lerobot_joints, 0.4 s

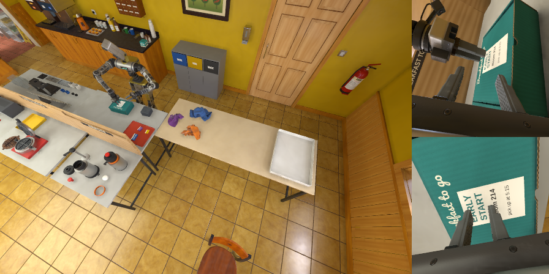R joints 94 8 -117 77 -79 66 -26, 478 -17 118, 0 0 -100, -100 -2 0, 27. L joints 54 57 -111 124 115 40 -143, 380 73 139, 71 -68 -19, -24 1 -97, 54. Torso joints 475. Base. Camera 1524 1633 1733, -48 -17 -86, -31 95 -1
{"right_j1.pos": 94.2, "right_j2.pos": 8.5, "right_j3.pos": -116.7, "right_j4.pos": 76.6, "right_j5.pos": -79.3, "right_j6.pos": 65.6, "right_j7.pos": -26.2, "right_grip.pos": 24, "left_j1.pos": 54.4, "left_j2.pos": 57.3, "left_j3.pos": -111.1, "left_j4.pos": 124.3, "left_j5.pos": 115.3, "left_j6.pos": 40.1, "left_j7.pos": -142.6, "left_grip.pos": 49, "t1.pos": 474.8, "forward.pos": 0.0, "left.pos": 0.0, "turn_left.pos": 0.0}

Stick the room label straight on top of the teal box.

{"right_j1.pos": 95.1, "right_j2.pos": 9.8, "right_j3.pos": -120.3, "right_j4.pos": 86.5, "right_j5.pos": -82.3, "right_j6.pos": 60.9, "right_j7.pos": -17.7, "right_grip.pos": 25, "left_j1.pos": 60.5, "left_j2.pos": 71.5, "left_j3.pos": -108.7, "left_j4.pos": 124.9, "left_j5.pos": 93.0, "left_j6.pos": 24.7, "left_j7.pos": -116.7, "left_grip.pos": 55, "t1.pos": 474.4, "forward.pos": -0.3, "left.pos": -0.1, "turn_left.pos": 0.0}
